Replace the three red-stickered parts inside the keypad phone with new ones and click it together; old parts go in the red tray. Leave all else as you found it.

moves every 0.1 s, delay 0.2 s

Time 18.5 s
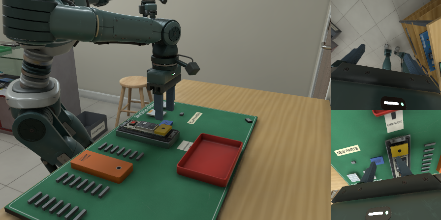C524 R503580422501600501457501410057e444513378 L482551599499600500534501406110e418512633

R499509488
R500507496
hold
R500501500
hold
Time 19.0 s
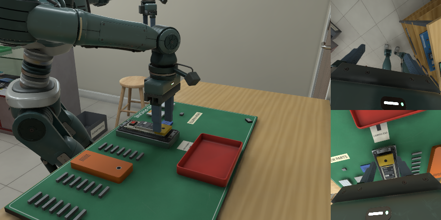C524 R502583413501600501457501410057e437513377 L482551599499600500534501406110e418512633

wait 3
R500504500
R501507500
R501507500
R500505500
R500503500
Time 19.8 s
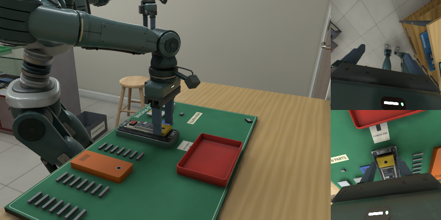C524 R502585413501600501457501410057e438513377 L482551599499600501534501406110e418512633

hold
hold
R500500500500500500475
hold
hold
hold
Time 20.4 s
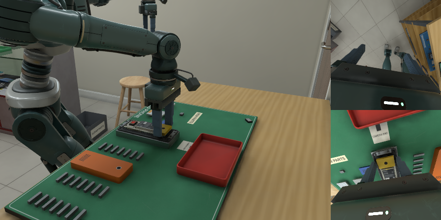C524 R502586413501600501457501410051e438513377 L482551599499600500534501406110e418512633

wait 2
R500498500
R500495500
R500493500
R500490500
R500489500
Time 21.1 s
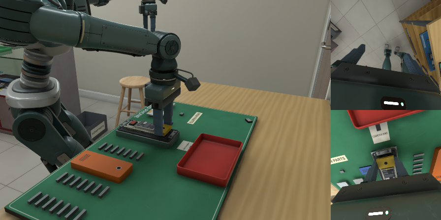C524 R502586413500600501457501410045e438513377 L482551599499600501534501406110e418512633

R500495500
R500498500
hold
hold
hold
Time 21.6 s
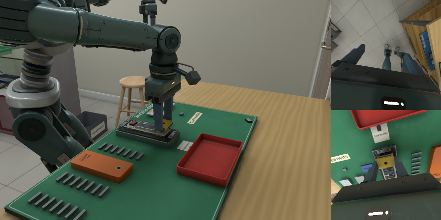C524 R502582413501600501457501410045e437513377 L482551599499600501534501406110e418512633

hold
R504499506
R508498513
R515499524
R520502532
R520511532
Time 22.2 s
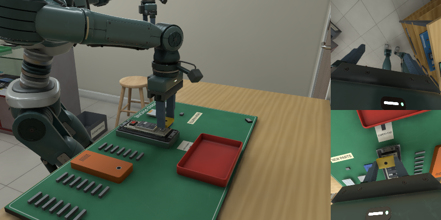C524 R504582416500600500457501410045e440513377 L482551599499600501534501406110e418512633

R516520527
R510524516
R504522507
R501515501
R500507500
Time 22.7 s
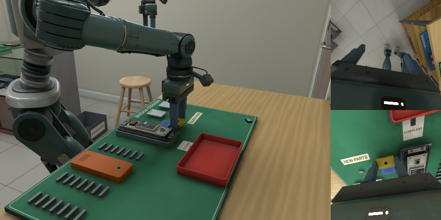C524 R512590430500600500457500410045e456516382 L482551599499600501534501406110e418512633

R500503500
hold
hold
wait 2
R500500500499500500510
R500500500499500500509
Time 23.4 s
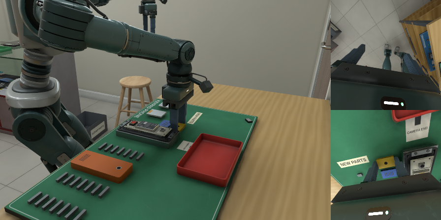C524 R512593430501600501457501410045e458517382 L482551599499600500534501406110e418512633

R500500500500500500500
hold
R500498500
R500494500
R499487500
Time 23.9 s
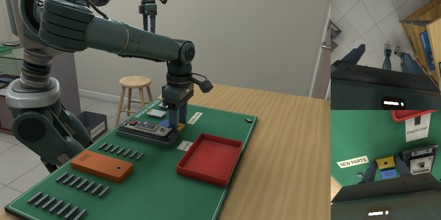C524 R512593430500600500457500410054e458517382 L482551599499600500534501406110e418512633

R496479499
R487476497500500500478
R475479494
R464486492
R457494490e457495489
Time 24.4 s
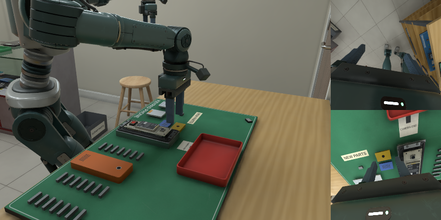C524 R509584429501600500457500410047e454515381 L482551599499600500534501406110e418512633

R455499490e454496492
R457500491e456494496
R464502492500500501500e464493499
R476504494e475495500
R488505497
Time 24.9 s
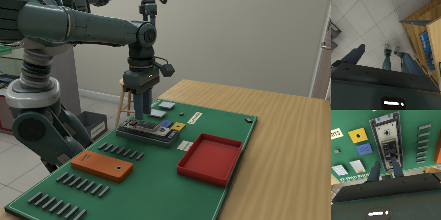C524 R486581424501600500457500410032e432512376 L482551599499600500534501406110e418512633

R495505499
hold
R501501500
hold
hold
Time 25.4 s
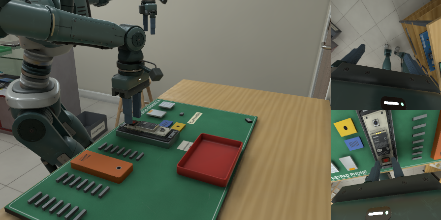C524 R481583422500600500457500410032e425510376 L482551599499600500534501406110e418512633

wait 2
R500503499
R500505499500499500500
R500505499
R500504500
R500503500
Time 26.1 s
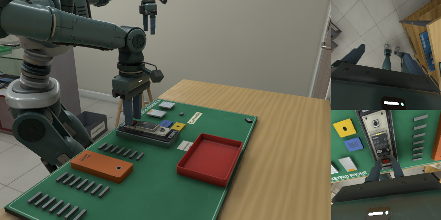C524 R482585422500600500458500409032e425510376 L482551599499600500534501406110e418512633

hold
hold
R500500500500500500485
hold
hold
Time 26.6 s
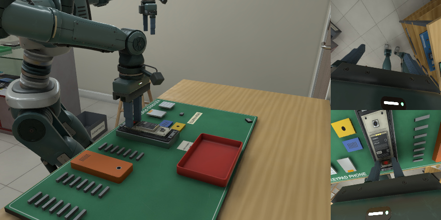C524 R482586422500600500458500409032e426510376 L482551599499600500534501406110e418512633

hold
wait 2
R500497500
R501493500
R505489497
R512487492
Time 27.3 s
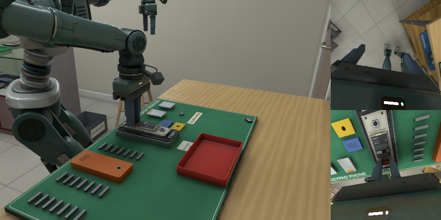C524 R482585422500600500458500409021e426510376 L482551599499600500534501406110e418512633

R527491483
R540497476
R546501472
R547501471
R548500470499501499500
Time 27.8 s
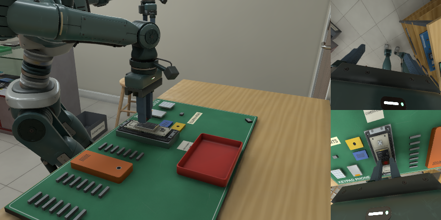C524 R492581416500600500458500409021e430511376 L482551599499600500534501406110e418512633

R548500470
R545502472
R540504475
R527510483499500499500
R513514491
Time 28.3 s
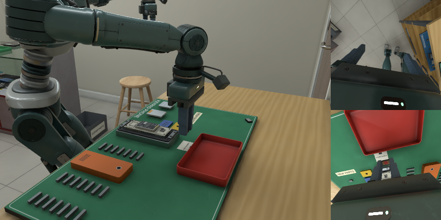C524 R518581400500600500457500410021e447514379 L482551599499600501534501406110e418512633

R504511497
hold
hold
R500500500
hold
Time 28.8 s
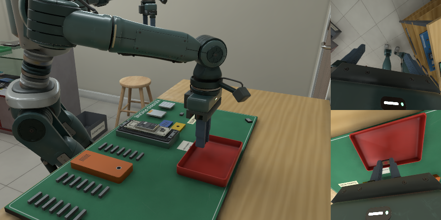C524 R525586396501600500457500410021e453515380 L482551599499600500534501406110e418512633

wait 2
R500505500
R500510500
R500513499
R500512499
R499509500
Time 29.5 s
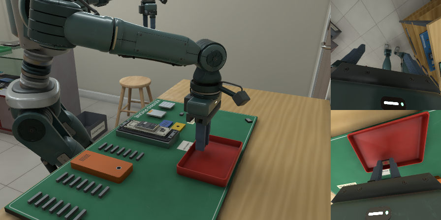C524 R526588396501600500457500410021e453516381 L482551599499600500534501406110e418512633

R500506500
hold
hold
R500501500
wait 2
R500501500501500500510
R500501500501500500509
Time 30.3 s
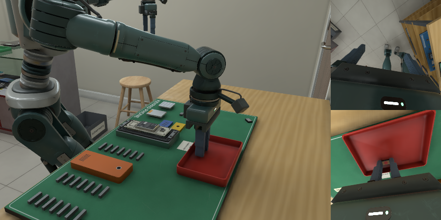C524 R525592395501600500457500410021e454516381 L482551599499600500534501406110e418512633

hold
hold
R500497500
R500493500
R499485501
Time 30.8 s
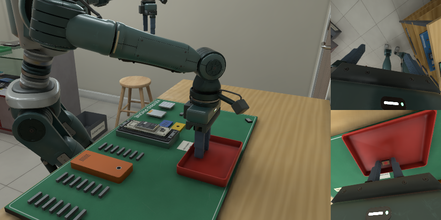C524 R525592395501600500457501410030e454516381 L482551599499600500534501406110e418512633

R496476503
R486476509499500500527
R472484518
R461493526500500501500e471497493 Le500500501
R455498530e470499493
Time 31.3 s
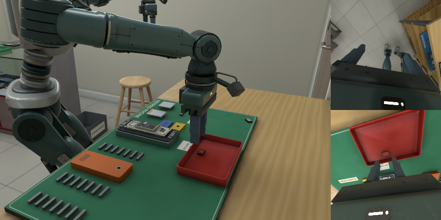C524 R521583398501600500457500410039e450514380 L482551599499600501534501406110e418512633

R454500531
R453500531
R460502527
R472503519
R484505510501500501500
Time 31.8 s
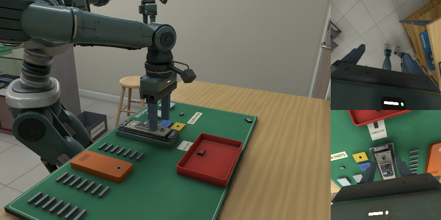C524 R497581414501600499457500410057e435512376 L482551599499600500534501406110e418512633

R493505504
R499503501
hold
hold
R500500500
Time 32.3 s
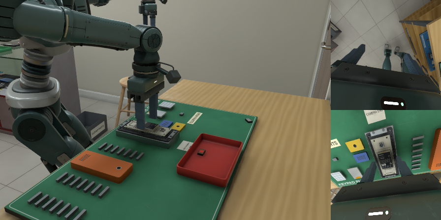C524 R491583418500600500457500410057e431511376 L482551599499600500534501406110e418512633

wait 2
R500505500
R500510500
R500511500
R500508500
R500504500
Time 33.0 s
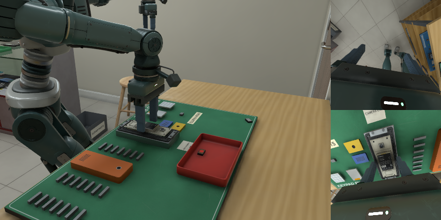C524 R491586418500600500457500410057e432511376 L482551599499600501534501406110e418512633

hold
hold
R500500500500500500478
hold
hold
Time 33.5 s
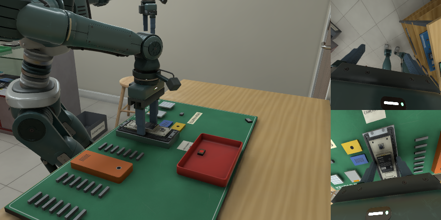C524 R491587417500600500457500410056e432511376 L482551599499600500534501406110e418512633

hold
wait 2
R500496500
R499492499
R496490494e488501499
R491490488e479501499
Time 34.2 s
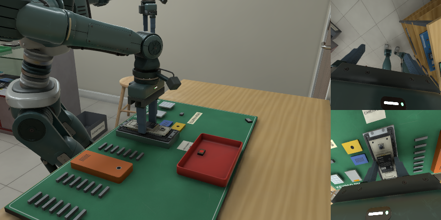C524 R491586417500600500457500410046e432511376 L482551599499600501534501406110e418512633

R482493476
R474498467
R472505464
R475511468e465494506
R483518479e482499504
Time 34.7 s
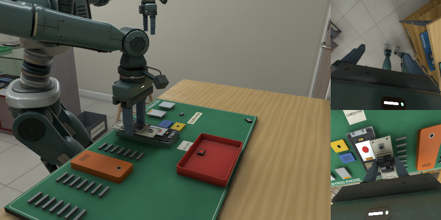C524 R483583406500600501457501410046e418509377 L482551599499600500534501406110e418512633

R492521490e497501501
R497516496
R500508499
hold
hold
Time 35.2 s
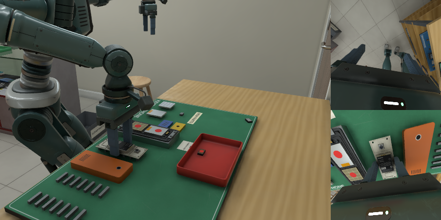C524 R477592398500600500457500410046e410508378 L482551599499600500534501406110e418512633

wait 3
R500501501500500500510
R500501500500500500509
R500500500
hold
R500497500
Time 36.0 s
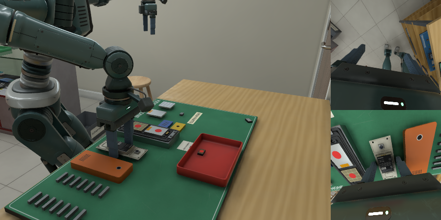C524 R477592398500600500457500410055e410508378 L482551599499600500534501406110e418512633

R500494500
R502488502
R505481505
R514481512500500500495
R526488520e529508494
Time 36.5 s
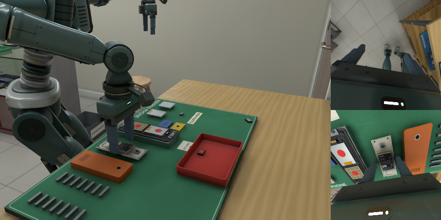C524 R477588399500600500457500410055e410507378 L482551599499600501534501406110e418512633

R535496527e543512493
R539499530
R532501526
R522503518
R512504509
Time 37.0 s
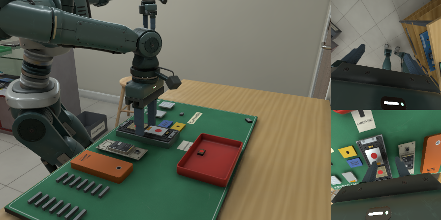C524 R493584411500600500457500409050e426511376 L482551599499600501534501406110e418512633

R505504503
R501503501
hold
hold
hold
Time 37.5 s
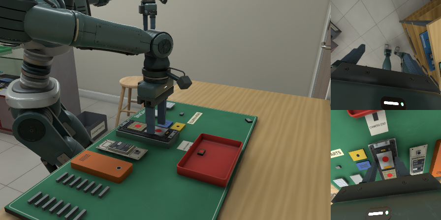C524 R497586415500600500457500410050e435512376 L482551599499600500534501406110e418512633

hold
hold
R500502500
R500505500
R500505500
R500504499
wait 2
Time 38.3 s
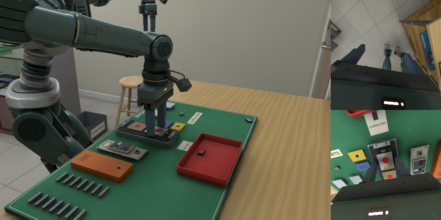C524 R497587415500600500457500410050e436512376 L482551599499600500534501406110e418512633

R500500501500500500486
hold
R500500500
hold
hold
